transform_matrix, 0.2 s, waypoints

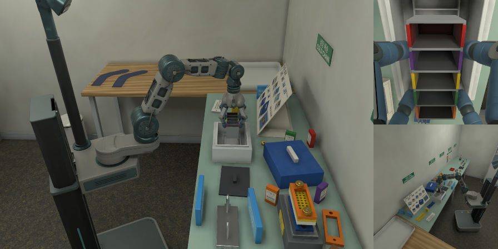R 642 -84 1015, 0 0 -100, -27 96 0, 82, tips 0 -50 157, 51 0 157, 0 51 157, -51 0 157. Base. Camera -34 -1209 1789, 31 80 -52, 92 -39 -5
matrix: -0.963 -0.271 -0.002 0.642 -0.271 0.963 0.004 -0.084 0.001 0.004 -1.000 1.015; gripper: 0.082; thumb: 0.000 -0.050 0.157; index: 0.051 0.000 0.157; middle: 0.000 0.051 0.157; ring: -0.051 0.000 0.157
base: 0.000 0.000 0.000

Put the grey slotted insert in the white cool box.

matrix: -0.963 -0.271 -0.002 0.641 -0.271 0.963 0.003 -0.082 0.001 0.003 -1.000 0.993; gripper: 0.068; thumb: 0.000 -0.040 0.155; index: 0.034 0.000 0.154; middle: 0.000 0.034 0.154; ring: -0.034 0.000 0.154
